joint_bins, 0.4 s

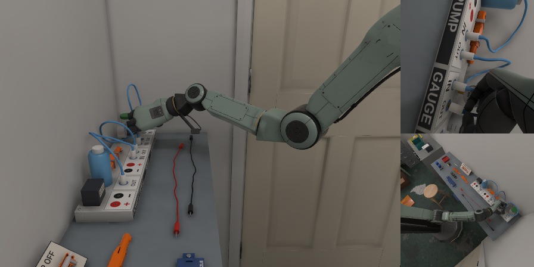R joints 4 28 72 39 -42 -114, 867 13 69, 83 -27 -49, 31 95 0, 0, tips 20 44 129, 25 64 131, 8 52 85, -13 48 76. Torso joints 654. Base. Camera 105 768 467, 51 -77 -37, -84 -55 0

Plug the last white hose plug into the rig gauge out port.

128 129 127 128 129 127 18 128 120 129 127 140 129 128 128 130 128 128 132 129 128 128 128
